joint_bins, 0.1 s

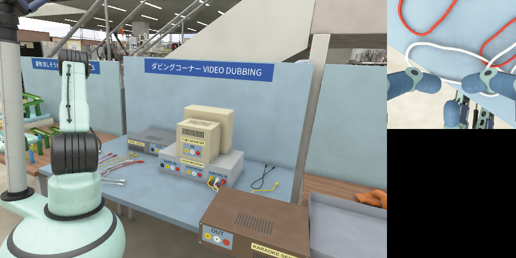R joints -53 39 103 -10 35 141, 287 401 70, 0 -1 -100, 16 -99 1, 25, tips 0 -21 132, 18 10 133, -18 11 132. Torso joints 295. Base. Camera -437 -579 622, 86 41 -29, 44 -90 4

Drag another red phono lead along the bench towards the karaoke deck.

128 128 128 128 128 128 45 128 128 128 128 128 128 128 128 128 128 128 137 128
